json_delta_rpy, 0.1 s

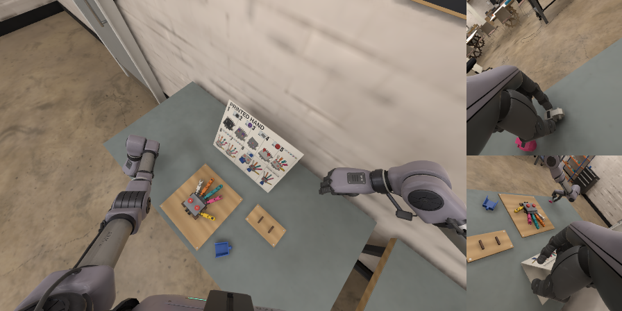R 349 -311 298, 0 0 -100, 9 100 0, 13, tips 15 27 124, 22 67 126, 5 44 74, -11 40 66, -27 38 59. L 418 554 19, 0 0 -100, 81 -58 0, 5, tips 15 -32 125, 22 -62 126, 5 -44 74, -11 -40 66, -27 -38 59. Base. Camera 218 6 843, 39 4 -92, 11 -99 0

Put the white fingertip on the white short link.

{"left": {"grip": 0.00, "thumb": {"thumb_x": 0.8, "thumb_y": -5.8, "thumb_z": -2.7}, "index": {"index_x": -1.1, "index_y": 4.4, "index_z": -1.7}, "middle": {"middle_x": 0.0, "middle_y": 0.0, "middle_z": -3.1}, "ring": {"ring_x": 0.4, "ring_y": -0.1, "ring_z": -1.3}, "little": {"little_x": 0.3, "little_y": -0.1, "little_z": -2.1}}}
